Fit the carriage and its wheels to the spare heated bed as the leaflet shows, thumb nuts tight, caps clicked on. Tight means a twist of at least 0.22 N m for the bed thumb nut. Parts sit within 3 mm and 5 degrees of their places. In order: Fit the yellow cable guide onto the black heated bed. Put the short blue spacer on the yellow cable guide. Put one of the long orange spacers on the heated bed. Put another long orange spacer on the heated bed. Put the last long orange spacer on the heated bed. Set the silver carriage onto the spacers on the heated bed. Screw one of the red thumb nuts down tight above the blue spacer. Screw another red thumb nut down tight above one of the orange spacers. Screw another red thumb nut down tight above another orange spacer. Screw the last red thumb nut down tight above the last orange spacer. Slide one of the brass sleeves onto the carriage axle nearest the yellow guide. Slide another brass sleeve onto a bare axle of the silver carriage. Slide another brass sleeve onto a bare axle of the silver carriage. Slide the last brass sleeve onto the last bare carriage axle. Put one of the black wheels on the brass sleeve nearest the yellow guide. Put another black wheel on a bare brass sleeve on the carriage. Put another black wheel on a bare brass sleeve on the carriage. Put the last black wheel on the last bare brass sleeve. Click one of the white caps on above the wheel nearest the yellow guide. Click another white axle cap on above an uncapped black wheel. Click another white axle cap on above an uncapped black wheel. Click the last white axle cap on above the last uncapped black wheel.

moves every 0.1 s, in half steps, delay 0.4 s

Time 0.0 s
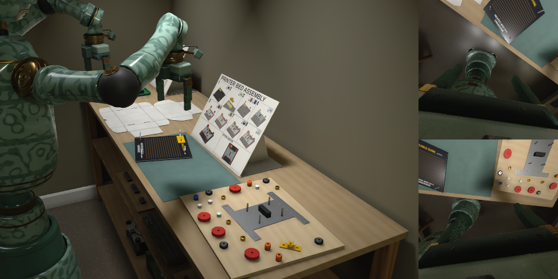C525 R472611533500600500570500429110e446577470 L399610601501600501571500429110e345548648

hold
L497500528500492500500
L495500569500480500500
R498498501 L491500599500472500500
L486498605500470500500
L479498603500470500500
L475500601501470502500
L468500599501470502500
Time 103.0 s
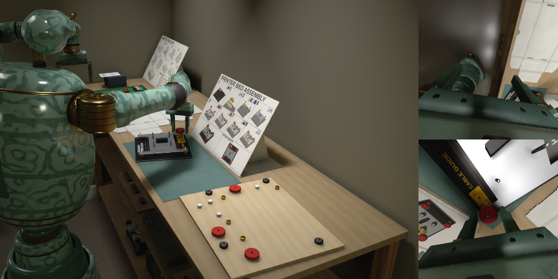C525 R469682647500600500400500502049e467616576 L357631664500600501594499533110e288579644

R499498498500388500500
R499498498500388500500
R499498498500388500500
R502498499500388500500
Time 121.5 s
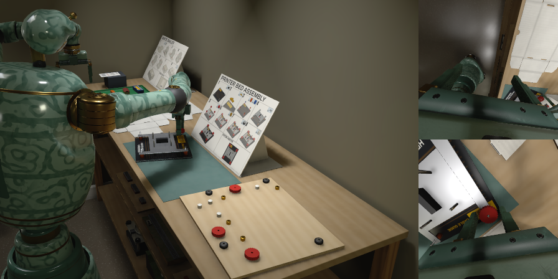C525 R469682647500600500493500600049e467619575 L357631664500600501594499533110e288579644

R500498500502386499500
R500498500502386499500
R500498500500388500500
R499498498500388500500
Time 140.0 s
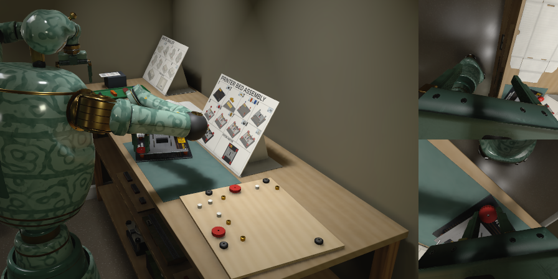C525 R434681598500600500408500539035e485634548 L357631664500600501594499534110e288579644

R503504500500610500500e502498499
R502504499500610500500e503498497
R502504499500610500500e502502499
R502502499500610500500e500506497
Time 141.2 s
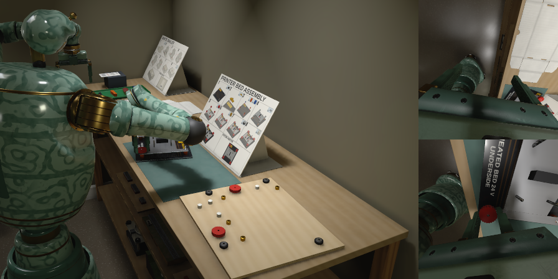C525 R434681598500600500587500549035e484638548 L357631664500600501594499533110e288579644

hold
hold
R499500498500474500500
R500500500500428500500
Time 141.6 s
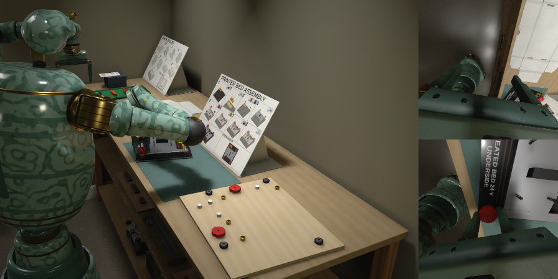C525 R434681598500600500588500548049e484638547 L357631664500600501594499533110e288579644

R500498500500396500500
R500498500500386500500
R500498500500384500500
R500498500500384500500
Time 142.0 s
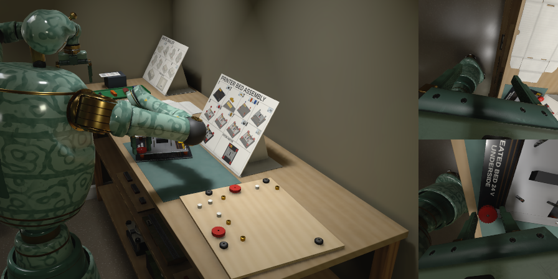C525 R434682598500600500573500568049e485636548 L357631664500600501594499533110e288579644

R499498498500384500500
R499500498500386500500
R500500500500386500500
R500498500501386502500
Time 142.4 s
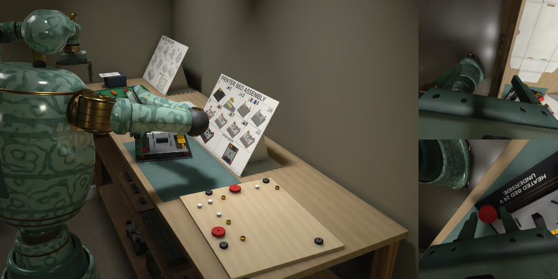C525 R434682598500600500496500600049e487628549 L357631664500600501594499533110e288579644

R499498498501384502500
R499498498500384500500
R499498498500386500500
R499498498500386500500
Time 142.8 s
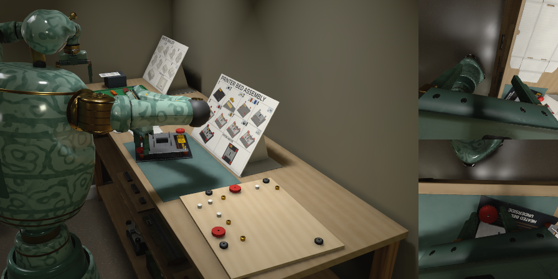C525 R434682598500600500421500562049e488621550 L357631664500600501594499533110e288579644

R499500498500386500500
R500500500500386500500
R500498500500384500500
R499498498500384500500
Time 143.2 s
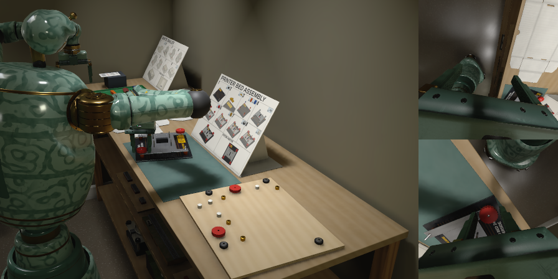C525 R434682598500600500402500480049e488614551 L357631664500600501594499533110e288579644

R499498498500384500500
R500498500500386500500
R502498499500386500500
R500500497500386500500
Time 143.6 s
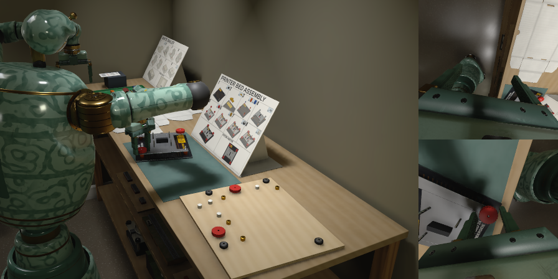C525 R434682598500600500452500412049e487607553 L357631664500600501594499533110e288579644

R499500498500384500500
R500498500500384500500
R500498500500386500500
R499498498500386500500
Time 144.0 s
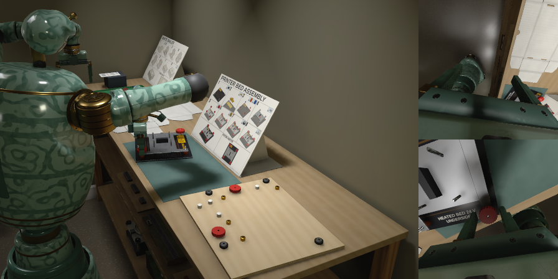C525 R434682598500600500535500406049e486601554 L357631664500600501594499533110e288579644

R499498498500410500460
R500498500500456500460
R502500499499490498464
hold
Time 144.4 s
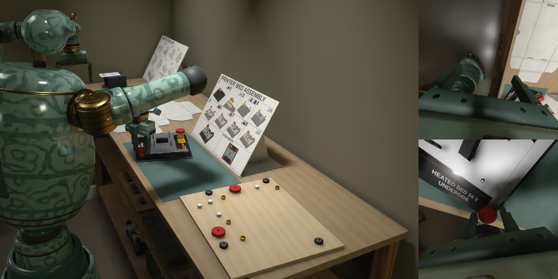C525 R434681598500600500594500466049e484596555 L357631664500600501594499533110e288579644

R502500499500528500500
R502500499500574500500
R502500499500606500500
R502500499500616500500
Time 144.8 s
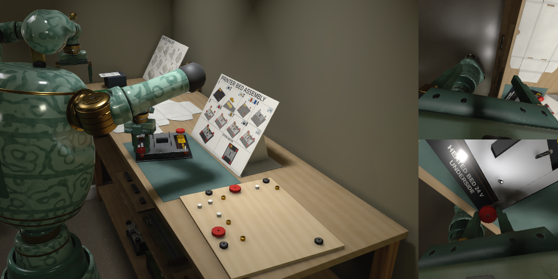C525 R434681598500600500599500485035e484595556 L357631664500600501594499533110e288579644

R502500499500618500500
R502500499500618500500
R502500499500620500500
R502500499500620500500
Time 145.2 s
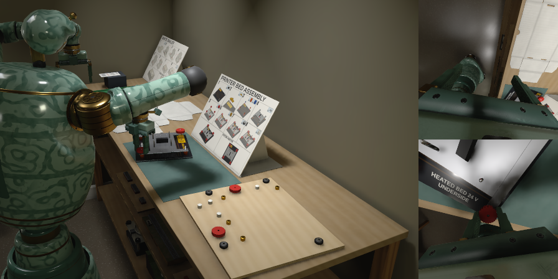C525 R434681598500600500568500427035e485599555 L357631664500600501594499534110e288579644

R502500499500618500500
R502500499500618500500
R502500499500618500500
R502500499501618502500
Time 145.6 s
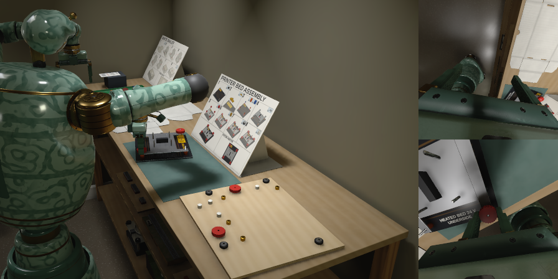C525 R434681598500600500487500401035e487605553 L357631664500600501594499534110e288579644

R502500499501618502500
R500500497500618500500
R499500498500618500500
R499500498500618500500
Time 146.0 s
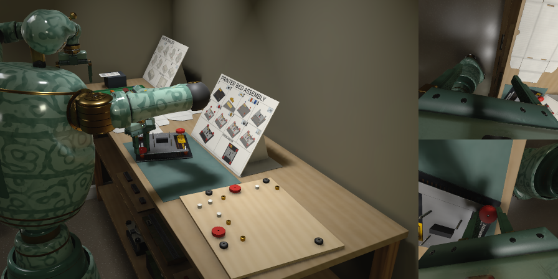C525 R434681598500600500415500447035e488611552 L357631664500600501594499533110e288579644

R499500498500616500500
R499500498500616500500
R499500498500616500500
R499498498501616502500
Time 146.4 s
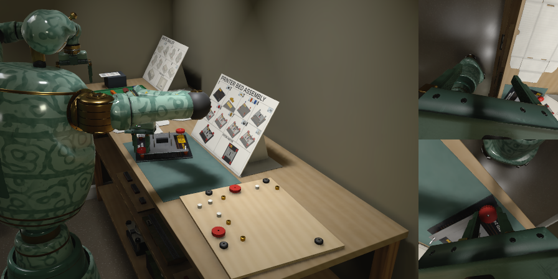C525 R434682598500600500405500532035e488618551 L357631664500600501594499533110e288579644

R499498498501618502500
R497498500501618502500
R497498500501616502500
R498498501501616502500
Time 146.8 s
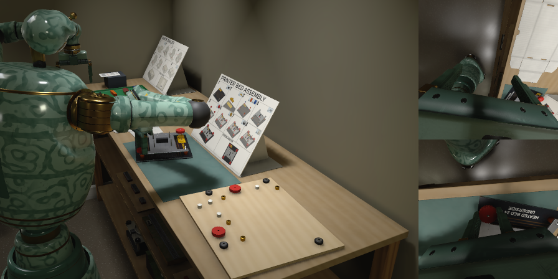C525 R434682598501600500463500593035e487625549 L357631664500600501594499533110e288579644

R498498501501616502500
R498498501501616502500
R498498501501590502500
R498498501501544502500
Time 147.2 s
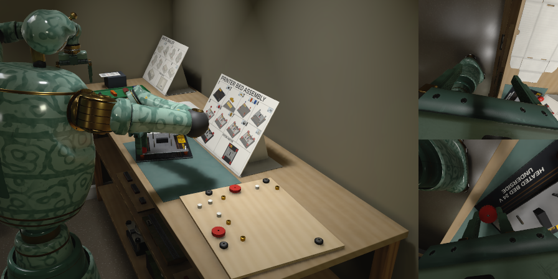C525 R434682598501600500539500592035e486631549 L357631664500600501594499533110e288579644

hold
hold
R498498501501500502514
hold
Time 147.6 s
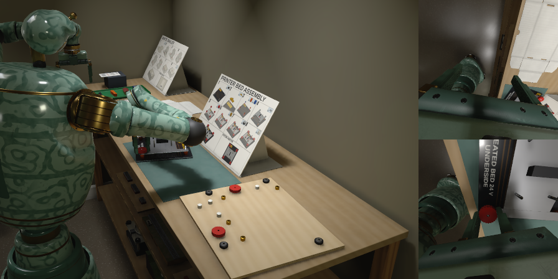C525 R434682598500600499591500542035e484639547 L357631664500600501594499533110e288579644

hold
R500500500500498500500
R500500500500490500500
R499498498500450500500
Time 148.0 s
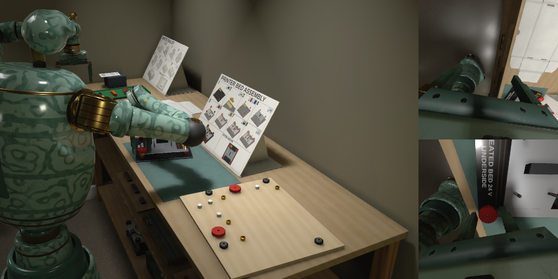C525 R434682598500600500591500541049e484639547 L357631664500600501594499534110e288579644

R499498498502408499500
R499500498502388499500
R499500498500384500500
R502498499500384500500
R502498499500384500500
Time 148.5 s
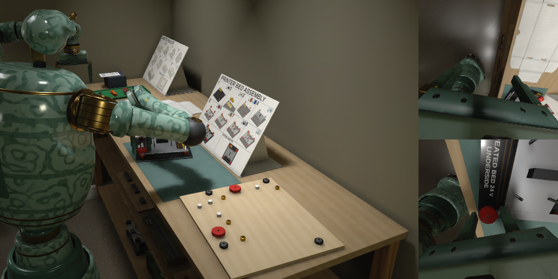C525 R434682598500600500578500563049e485635548 L357631664500600501594499534110e288579644

R499498498500384500500
R499500498500384500500
R500500500500384500500
R500498500500384500500
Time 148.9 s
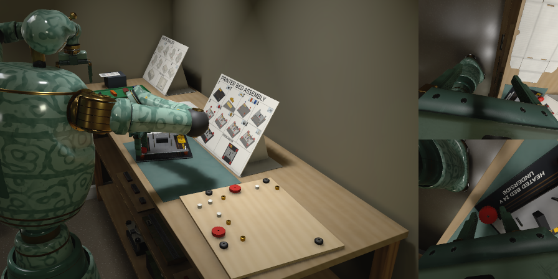C525 R434682598500600500502500600049e487627549 L357631664500600501594499533110e288579644

R499498498500384500500
R499498498500384500500
R502498499500384500500
R502498499500382500500
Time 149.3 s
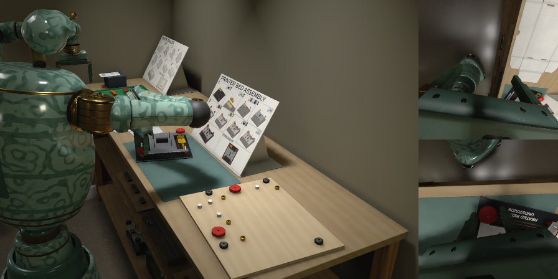C525 R434682598500600500424500565049e488620550 L357631664500600501594499533110e288579644

R499498498500384500500
R499500498500384500500
R499500498500384500500
R500498500500384500500
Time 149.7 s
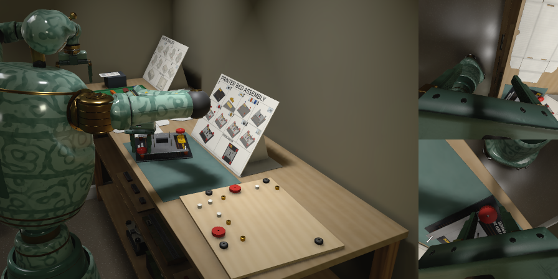C525 R434682598500600500401500484049e488613552 L357631664500600501594499533110e288579644

R500498500500384500500
R500498500500384500500
R499498498500382500500
R499500498498384501500
